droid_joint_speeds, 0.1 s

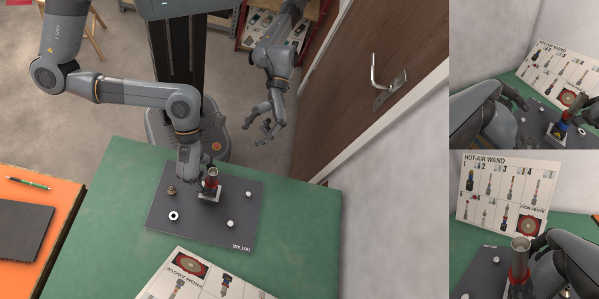R joints 15 37 -53 119 -6 -79 119, 515 -76 126, 29 43 -85, 74 -66 -9, 18, tips 15 22 123, 25 69 125, 6 45 63, -14 42 56. L joints -18 43 -36 135 -5 -35 96, 433 81 167, 24 -75 -61, -95 -30 0, 28, tips 17 -16 123, 26 -76 125, 6 -44 74, -13 -40 66. Torso joints 696. Camera 744 -187 864, -37 22 -90, 33 94 10

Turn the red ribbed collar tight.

[0.11, -0.92, -0.03, -0.63, -0.55, -1.22, 1.02, 0.97, 0.000, 0.000, 0.000, 0.000, 0.000, 0.000, 0.000, 0.000, 0.000, 0.000, 0.000, 0.000, 0.00, -0.01, -0.01, -0.02, -0.01, 0.02, 0.00, 0.71, 0.000, 0.000, 0.000, 0.000, 0.000, 0.000, 0.000, 0.000, 0.000, 0.000, 0.000, 0.000, 0.008]
